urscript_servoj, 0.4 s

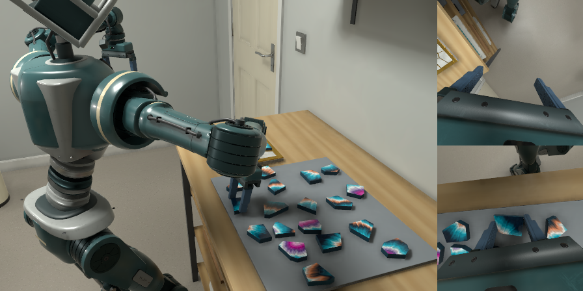R joints 71 100 -92 131 -91 79 -122, 230 -376 32, -18 10 -98, 45 89 1, 57. L joints 113 63 -86 120 -69 105 -106, 354 254 258, 0 0 -100, -23 97 0, 110. Torso joints 404. Base. Camera -420 -891 619, 67 59 -45, 65 -76 -4
servoj([1.2425, 1.7380, -1.6040, 2.2920, -1.5825, 1.3718, -2.1360]) # right
rq_move(122) # right
servoj([1.9642, 1.1001, -1.5017, 2.1031, -1.1977, 1.8320, -1.8545]) # left
rq_move(0) # left
set_torso([0.404])
set_base([0.000, 0.000, 0.0000])

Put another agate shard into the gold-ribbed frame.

servoj([1.2913, 1.6185, -1.5121, 2.2577, -1.5006, 1.4546, -1.9231]) # right
rq_move(128) # right
set_base([0.000, 0.000, -0.0001])
